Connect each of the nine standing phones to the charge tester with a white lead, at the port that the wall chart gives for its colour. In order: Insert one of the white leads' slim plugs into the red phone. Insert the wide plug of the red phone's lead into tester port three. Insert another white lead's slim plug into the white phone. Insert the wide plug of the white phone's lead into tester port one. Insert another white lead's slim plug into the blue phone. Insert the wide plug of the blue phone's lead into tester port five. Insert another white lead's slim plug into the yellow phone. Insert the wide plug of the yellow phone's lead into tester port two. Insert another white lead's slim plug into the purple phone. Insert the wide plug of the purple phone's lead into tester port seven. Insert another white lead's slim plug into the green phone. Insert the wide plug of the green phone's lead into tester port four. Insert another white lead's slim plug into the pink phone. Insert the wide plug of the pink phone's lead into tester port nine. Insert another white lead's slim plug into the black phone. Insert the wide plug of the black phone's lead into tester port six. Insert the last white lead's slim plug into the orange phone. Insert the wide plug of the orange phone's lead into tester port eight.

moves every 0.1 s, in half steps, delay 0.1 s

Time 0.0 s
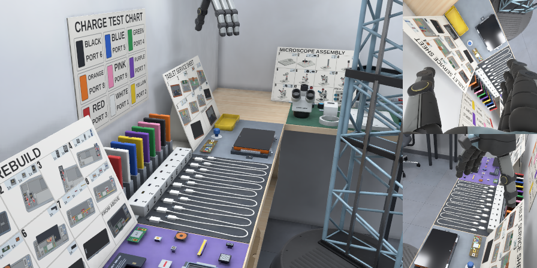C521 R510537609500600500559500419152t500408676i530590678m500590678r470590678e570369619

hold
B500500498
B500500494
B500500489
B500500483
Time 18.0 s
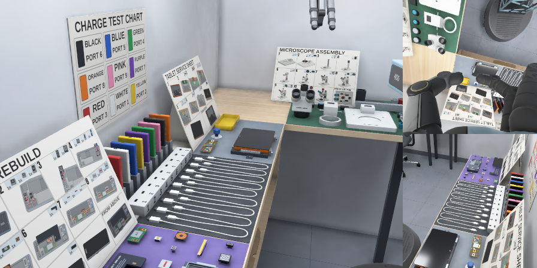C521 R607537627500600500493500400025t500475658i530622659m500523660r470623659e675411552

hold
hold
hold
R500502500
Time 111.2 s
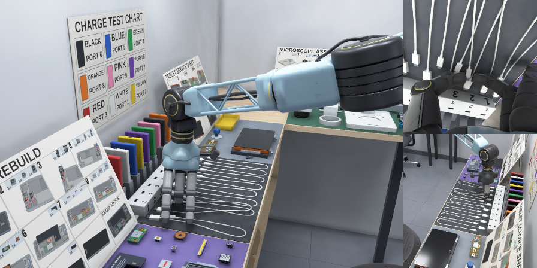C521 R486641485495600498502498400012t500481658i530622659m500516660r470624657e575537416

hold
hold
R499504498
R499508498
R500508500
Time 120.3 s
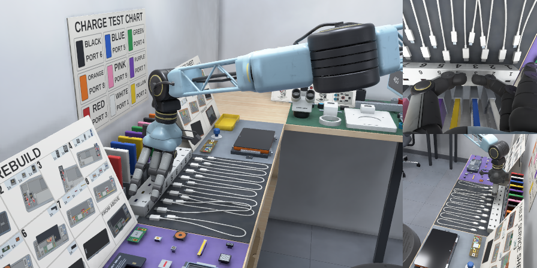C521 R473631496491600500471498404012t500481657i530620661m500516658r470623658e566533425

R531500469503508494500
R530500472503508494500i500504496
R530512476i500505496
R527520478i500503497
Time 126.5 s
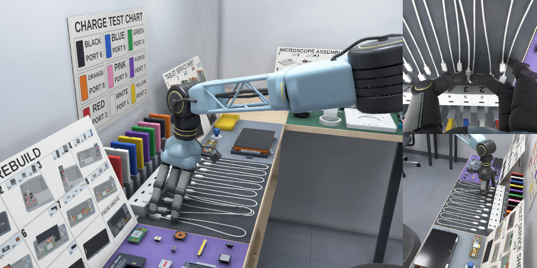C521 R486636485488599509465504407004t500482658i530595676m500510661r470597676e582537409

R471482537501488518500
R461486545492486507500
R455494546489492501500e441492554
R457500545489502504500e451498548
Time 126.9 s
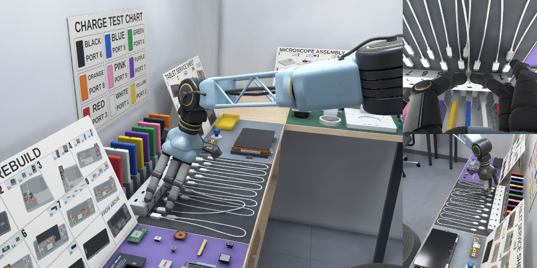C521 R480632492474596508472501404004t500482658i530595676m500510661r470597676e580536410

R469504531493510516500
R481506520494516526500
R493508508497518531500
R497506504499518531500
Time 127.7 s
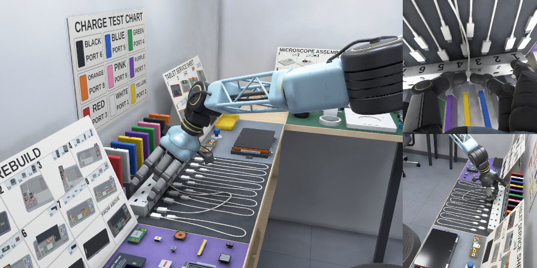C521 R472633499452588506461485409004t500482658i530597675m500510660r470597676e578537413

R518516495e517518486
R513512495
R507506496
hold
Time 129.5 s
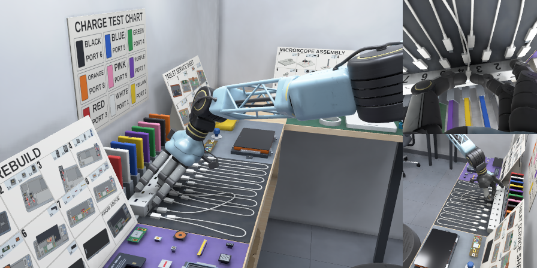C521 R476636498453588507461486409005t500482658i530595676m500510660r470597676e581540411

Rt500498500m500502500
Rt500494500i500502499m500506500r500502499
Rt500490501i500515492m500513500r500514492
Rt500489501i500520489m500510500r500520487
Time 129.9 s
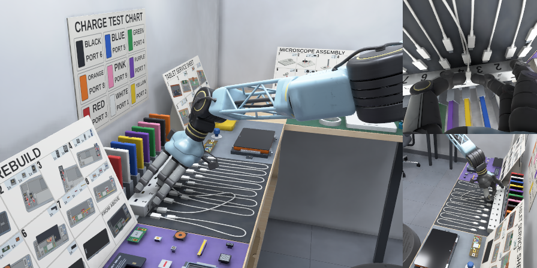C521 R475637498453588507461486409010t500479658i530595676m500513660r470597676e581540411

Rt500491501i500520488m500506500r500520486
Rt500497500i500515489r500514490
Rt500502500i500510492r500509493
Rt500504500i500507494r500505496
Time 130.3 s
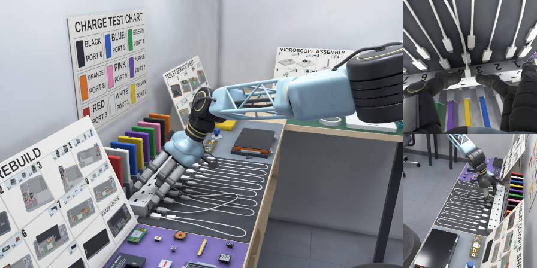C521 R475637498453588507461486409029t500470658i530617663m500522660r470619662e581540411

Rt500505500r500502498
R503494501t500504500r500504497
R507486501t500503500i500501499
R512476498r500503497
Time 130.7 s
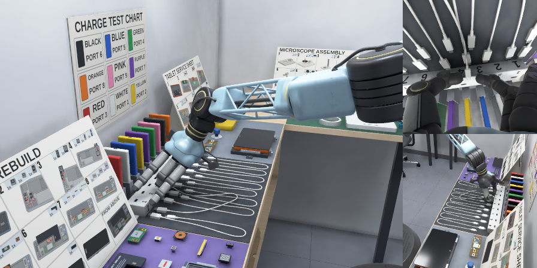C521 R476636498453588507461486409025t500474658i530623658m500522660r470622660e581540411

R521466497r500501499
R520468498i500502498e514484485
R509482500e506494494
R500496500500500500500
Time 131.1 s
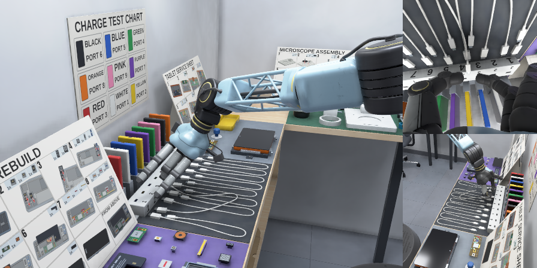C521 R479630498452588507461486409023t500475658i530623658m500522660r470625657e583536408

R498500501
hold
Rt500498503m500503503
Rt500484513m500517513
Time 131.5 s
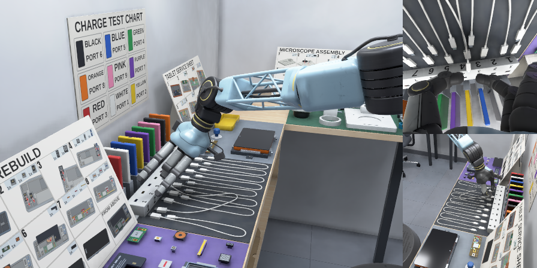C521 R479629498452588507461486409023t500475658i530623659m500522660r470625657e583536408

Rt500460521m500542520
Rt500446517m500556515
Rt500447506m500550505
Rt500467499
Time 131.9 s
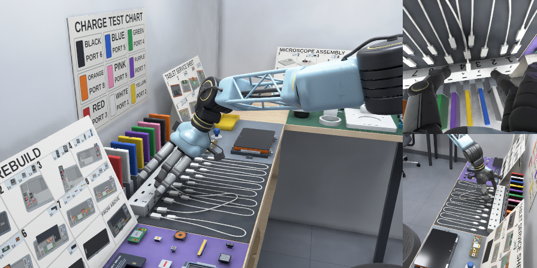C521 R479630498452588507461486409112t500434680i530623659m500569681r470625657e583536408

Rt500481496m500514498
hold
Rm500502499
Rt500502499i500502498m500496499
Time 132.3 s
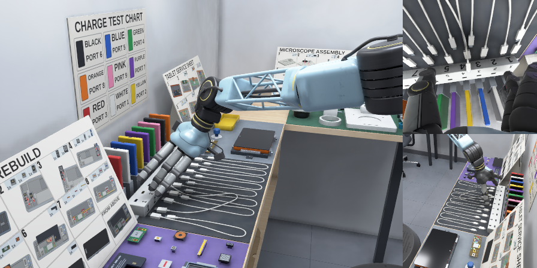C521 R479630498452588507461486409152t500408677i530623659m500591678r470625657e583536408

R501500502498500501500t500506500m500493500
R504500502497498502500t500509500m500491500
Rt500510499m500490500
R504500502498498501500t500509499m500489499
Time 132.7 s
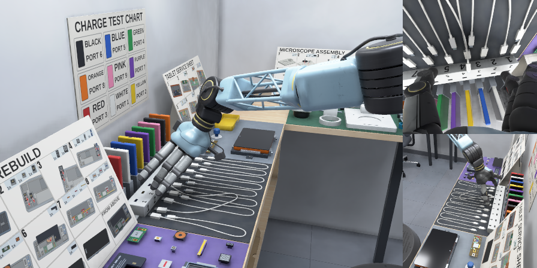C521 R480630498451587505461484409143t500415677i530622659m500582679r470625657e583536408

R504500502497498502500t500508499m500489499
Rt500507500m500490500
R502498503498500504500t500506500m500490500
Rt500507500m500489500
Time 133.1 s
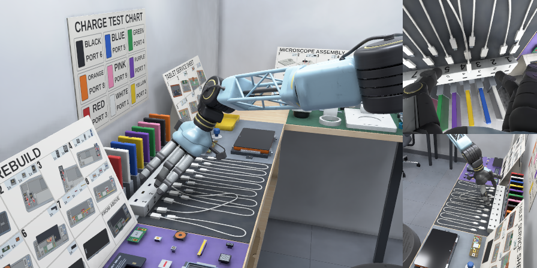C521 R480629498450587503463482409121t500425676i530622659m500569678r470625657e582536409

R504500502497498502500t500507500m500488500
Rt500508499m500488500
R502500503498498501500t500508499m500488500
R502500503497498502500t500509500m500488500
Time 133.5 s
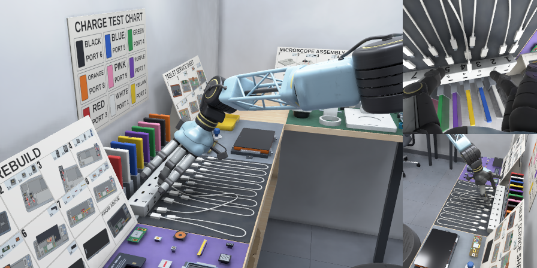C521 R480629499449586501464480409099t500433676i530622659m500555678r470625657e582536409

R504500502t500509500m500488500
R504500502497500502500t500509500m500488500
R504500502t500510500m500488500
R502500503498498501500t500510500m500488500
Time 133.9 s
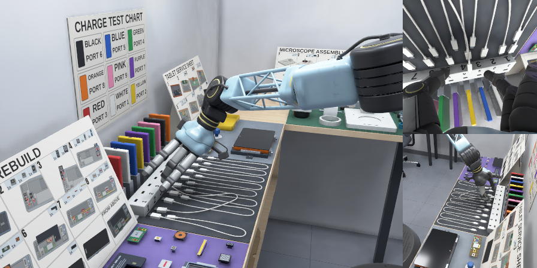C521 R481629499448585499465477409075t500442676i530622659m500541678r470625657e581536410

R502500503497498502500t500510500m500488500
Rt500510500m500488500
R503498501497498502500t500511500m500489500
R503498501t500512500m500494500
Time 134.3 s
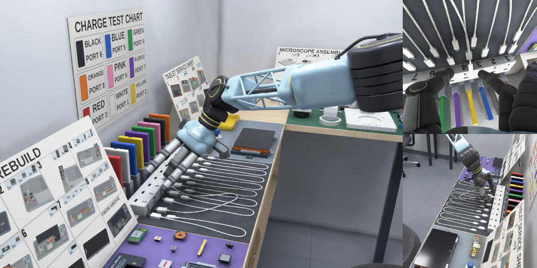C521 R481629500447585497466475409050t500453676i530622659m500527678r470625657e580536411

R504500502498498504500t500512500m500495500
R502500503t500512500m500496500
R502500503497500502500t500512500
R501498502t500512500e498506504
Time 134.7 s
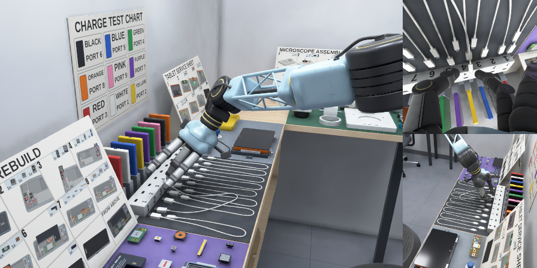C521 R482629500445584495467473409031t500466676i530622659m500520678r470625657e580536411

Rt500502499m500496499e502508499
Rt500509497i500500499m500485494r500496504
Rt500502500i500503497m500501500r500501500
Rt500503501m500504502
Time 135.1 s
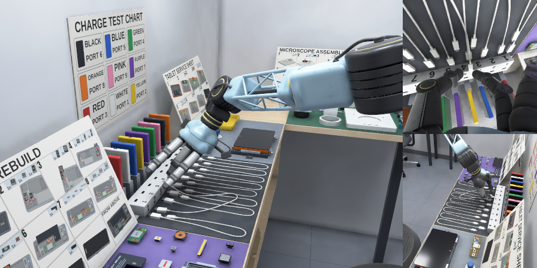C521 R482629500445583494467472410014t500475675i530620661m500512675r470624658e580537411

R501500502498498501500t500502501m500508503
R504504502493496504500t500501500i500504496m500498500r500500499
R506506506489494509500t500509497i500500499m500485494r500497502
R506506506485492511500t500501500i500504497m500501500r500501499
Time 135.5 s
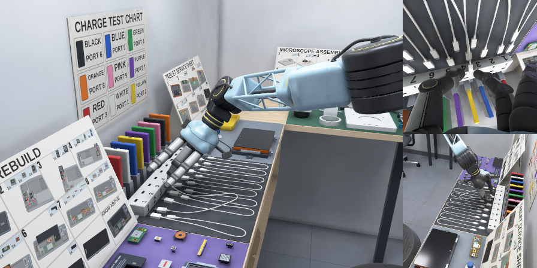C521 R483630500444582491470469410016t500477676i530621661m500517678r470622659e579537412

R506506506484492512500t500501501r500503497
R506506506484492512500i500505496r500503497
R506506506484492512500t500499501i500505496r500505496
R506508506484492512500r500503497
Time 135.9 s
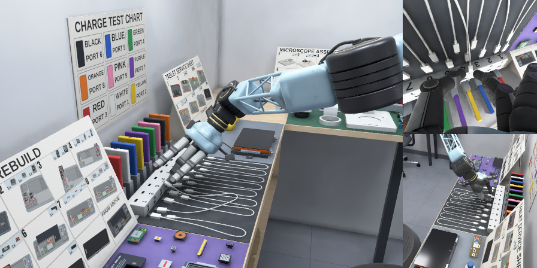C521 R484631501438575478478457413016t500479676i530622659m500518678r470619662e574538417

R504508507484492512500i500502498r500506494e474522535
R507508508484490512500i500502498e472520539
R506508506484490512500r500503497e472516539
R504506507484492512500e473516541
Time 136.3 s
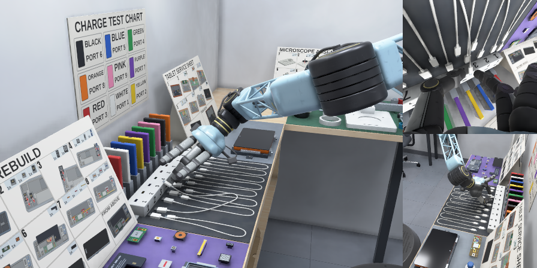C521 R485632502433566466487445417017t500479676i530623659m500519678r470619662e568542424

R505508504485492511500r500503497
R504504502490494506500r500503497
Rr500503497
R500500500498500501500
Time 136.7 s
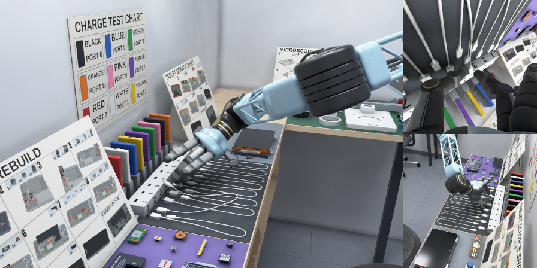C521 R485633503431559458494438422017t500479676i530623659m500519678r470617664e564544431

R500500500r500505496
Rr500506495
hold
R499500498502498499500r500505496
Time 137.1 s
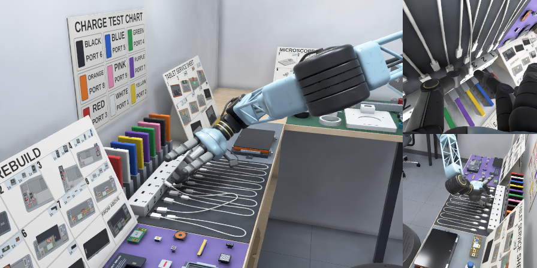C521 R485633503431559458494437422017t500479676i530623659m500519678r470618663e563544432

R489506497502490495500r500505496
R480512493502484492500r500505496
R479514491501488493500r500503497
R482512489501496497500
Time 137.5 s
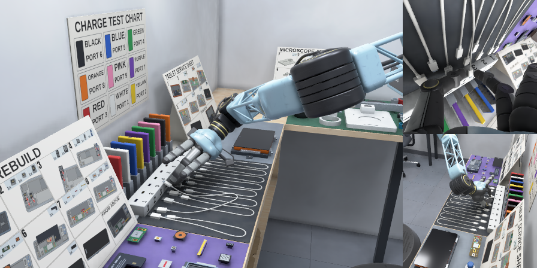C521 R482635502437562453498439421017t500479676i530623659m500519678r470623659e562546434

R488510491r500502498
R492510493
hold
R499502498
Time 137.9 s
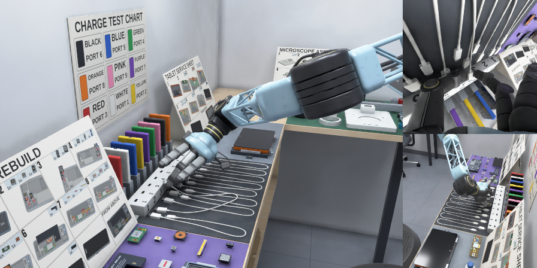C521 R480637500438562453498439421016t500479676i530623659m500519678r470624657e562547434

hold
hold
hold
Rt500503500i500502498m500497500
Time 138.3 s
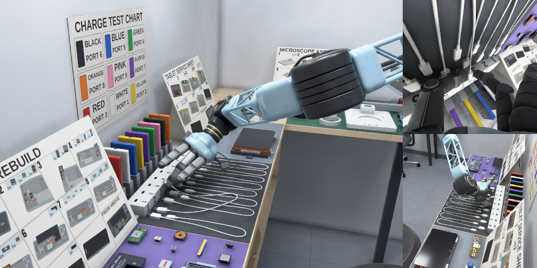C521 R480637500438563453498439421016t500480676i530623659m500519678r470625657e562547434

Rt500505500m500496500
Rm500496500
Rt500505500m500499500
Rt500507497i500501499m500487495r500497502
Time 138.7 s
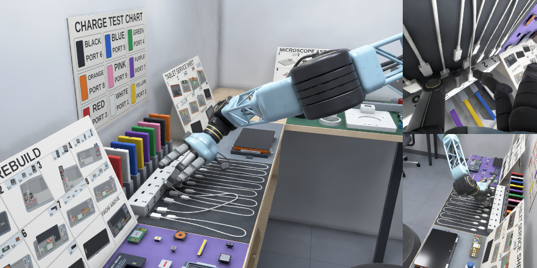C521 R480637500438563453498439421011t500483676i530622659m500517678r470625657e562547434

Rt500516492i500498502m500473486r500493506
Rt500522488i500494505m500462478r500493506
Ri500492506m500465480r500492506
Rt500520490i500491506m500468482r500492506
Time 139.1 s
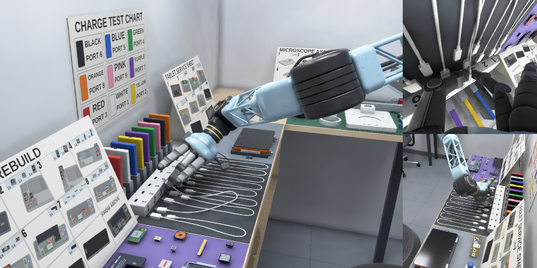C521 R480637500437562453498439421000t500488673i530618663m500511676r470618662e562547434

Ri500494504r500492506
Rt500519491i500498501r500492505
Rr500492505
Ri500503498r500492505
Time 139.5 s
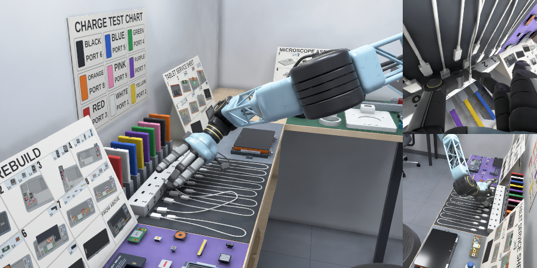C521 R480637500437562453498439421000t500488673i530604673m500511676r470609669e562547434

Rr500492505
Rr500492504
hold
R501496502
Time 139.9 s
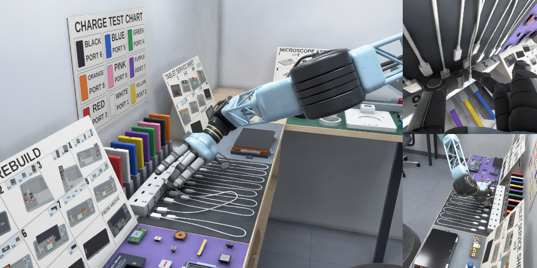C521 R480637500437562453498439421000t500488673i530604673m500511676r470599674e562547434

R503492501r500496501
R503484498
R507474496e504488491
R511464496e507486487
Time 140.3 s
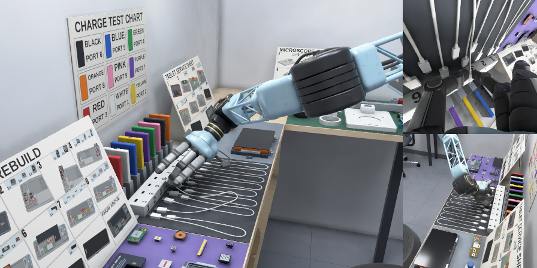C521 R481635500437562453498439421000t500488673i530604673m500511676r470594676e562546434

R517460497e507482484
R514466497
hold
R500496500
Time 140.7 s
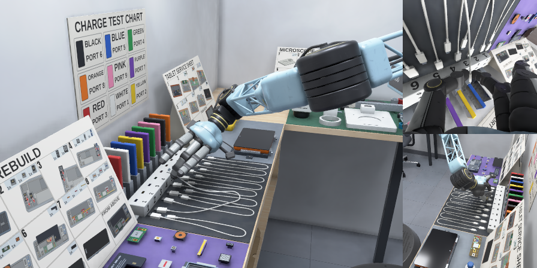C521 R483627499437562453498439421000t500488673i530604673m500511676r470594676e564542430

R498500501
hold
hold
hold
R505486497493514492500
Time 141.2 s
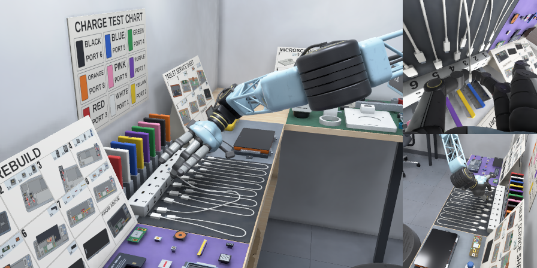C521 R483627499437562453498439421000t500488673i530604673m500511676r470594676e564542430

R509474495486528483500
R509468492480532481500
R504468491479532484500e507434484
R503468489478532485500e507436489
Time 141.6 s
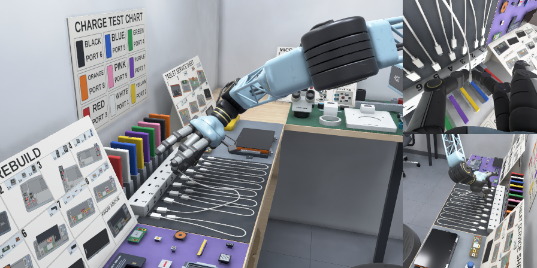C521 R485622498436564458477432431000t500488673i530604673m500511676r470594676e564531428

R501468486475532489500e506436494
R499470487472530491500e503434498
R497472483470528492500
R495468482470526496500
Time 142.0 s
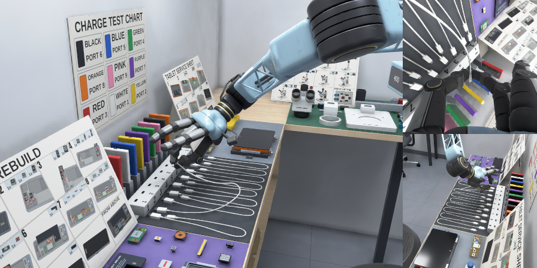C521 R485616495431561461457423453000t500488673i530605673m500511676r470594676e565518427

R495472482469526497500
R492474482467526498500
R490474483466524501500e496454518
R489476481466522501500e496462518
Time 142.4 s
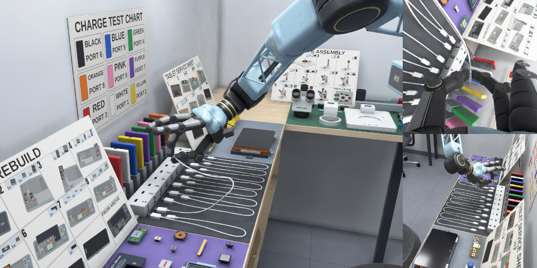C521 R483609491425553461449416482000t500488673i530605672m500511676r470594676e565504430

R488478479464520502500e494462522
R485478478464520505500e493462525
R485478481464520505500e492468527
R484480479464518505500e491472526
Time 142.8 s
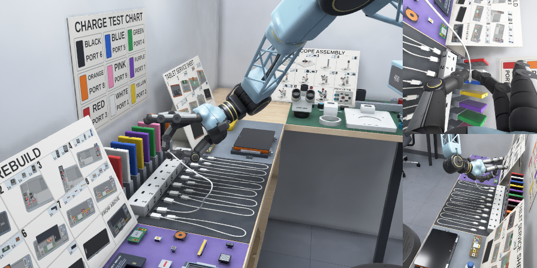C521 R480604486417541461451414514000t500488673i530605672m500511676r470594676e564496434

R484482479462518506500e490476526
R485484481462518506500e489480529
R484486479462518506500e491482526
R482484480464518505500e491484526
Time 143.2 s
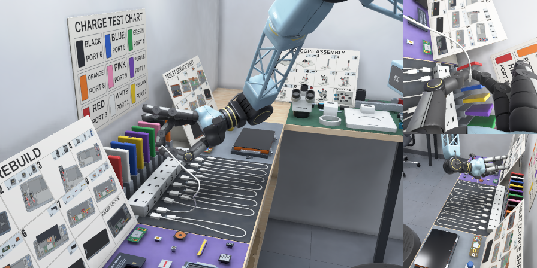C521 R476600482411527463458421544000t500488673i530605672m500511676r470594676e562490440

R480486481464518506500e492486523
R481488483464518506500e492488523
R480490481462520506500e493490520
R479488482462520506500
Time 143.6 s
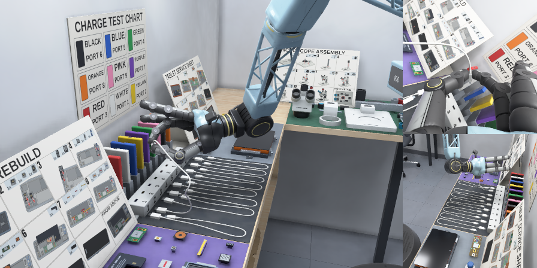C521 R472597478406514471469435569000t500488673i530605672m500511676r470594676e560487445

R479492484464520506500
R480494486466522505500
R481492488466524505500
R481492488468526504500e501490506
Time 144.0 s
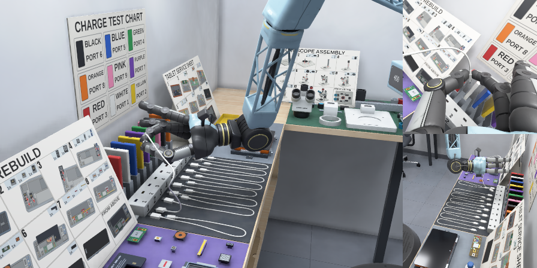C521 R467595475401504484484455588000t500488673i530605672m500511676r470594676e559485450

R480496488467526503500e502492503
R480496488469528502500
R483498494471530502500
R483498494471530502500
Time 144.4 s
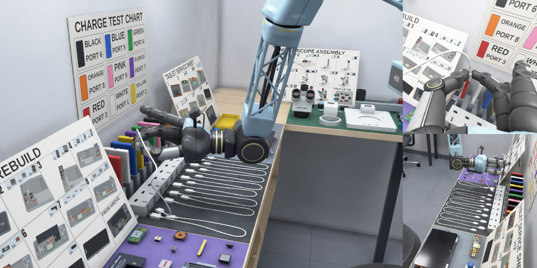C521 R463594473400500504503478597000t500488673i530605672m500511676r470594676e559483451

R483500494471530502500
R482500496473532501500
R478500501476532502500
R453498510486520499500
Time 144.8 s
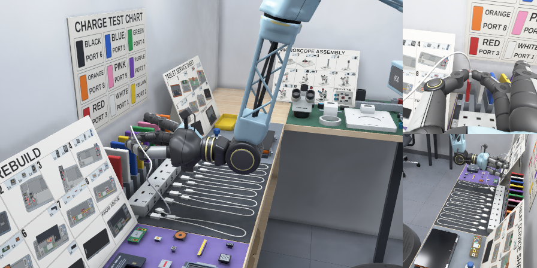C521 R459594473404502526526498596000t500488673i530605672m500511676r470594676e559482453

R426500519495508498500
R428500522
R447500516e490516510
R467498507
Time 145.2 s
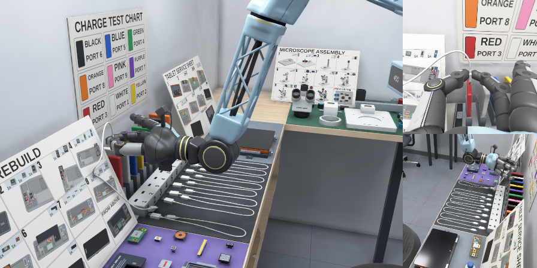C521 R446594477406503533533503594000t500488673i530605672m500511676r470594676e556485458

R480498505
hold
hold
hold
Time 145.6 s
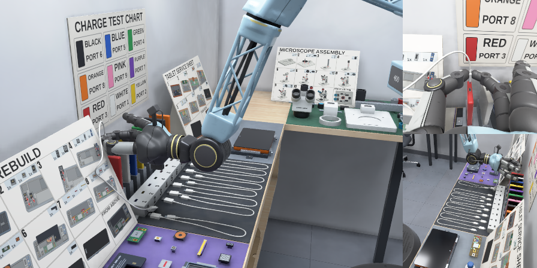C521 R442594478405503532533503595000t500488673i530605672m500511676r470594676e555486458

hold
Ri500506496r500494502
Rr500493502
Ri500505497r500493502
Rr500494501
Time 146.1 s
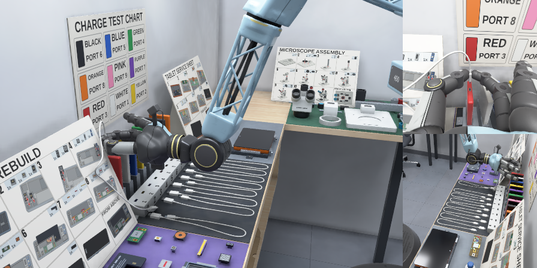C521 R442594478405503532532503595000t500488673i530607671m500511676r470590677e555486458

Ri500501500r500494501
Ri500498501r500494501
Rr500494501
Ri500501499r500494501
